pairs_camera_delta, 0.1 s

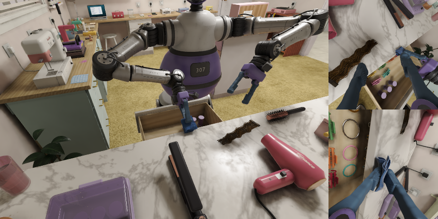R 104 47 722, 24 93 -29, 11 -32 -94, 4. L 300 -57 658, -52 85 6, -83 -48 -29, 70. Camera 694, -3 -79 -61

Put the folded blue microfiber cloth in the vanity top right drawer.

R: position x=-10 y=-7 z=+0 rotation rx=+0.9 ry=+5.9 rz=+4.6 grip=-3 | L: position x=+0 y=+0 z=+0
